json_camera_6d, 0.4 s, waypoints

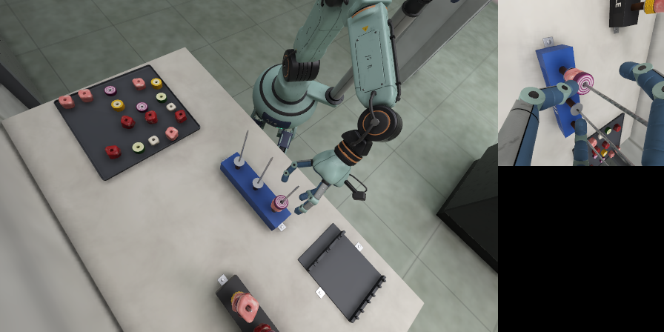R 136 78 616, -55 65 52, -80 -25 -54, 69, tips 0 -12 147, 50 29 147, -51 29 147. Base. Camera 743, 16 -41 -90
{"arm": {"position": [0.136, 0.078, 0.616], "rotation": [0.222, 0.713, -0.665, -0.803, -0.254, -0.540], "gripper": 0.069, "thumb": [0.000, -0.012, 0.147], "index": [0.050, 0.029, 0.147], "middle": [-0.051, 0.029, 0.147]}, "base": [0.000, 0.000, 0.000]}

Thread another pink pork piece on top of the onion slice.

{"arm": {"position": [0.155, -0.001, 0.544], "rotation": [0.219, 0.715, -0.664, -0.805, -0.252, -0.537], "gripper": 0.070, "thumb": [0.000, -0.013, 0.147], "index": [0.050, 0.029, 0.147], "middle": [-0.051, 0.029, 0.147]}, "base": [0.000, 0.000, 0.000]}
